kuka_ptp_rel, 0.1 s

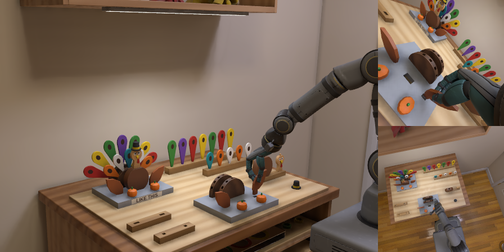R joints -4 6 10 127 -16 18 23, 442 96 972, -12 -1 -99, 99 10 -13, 3, tips 14 32 105, 19 47 103, 5 46 102. Torso joints 580. Base. Camera -438 1145 1464, 74 -63 -23, -65 -76 2

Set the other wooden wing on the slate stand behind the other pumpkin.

PTP_REL {A1 -0.02, A2 0.39, A3 -0.15, A4 0.07, A5 -0.36, A6 -0.45, A7 0.25}
GRIP(0.0)
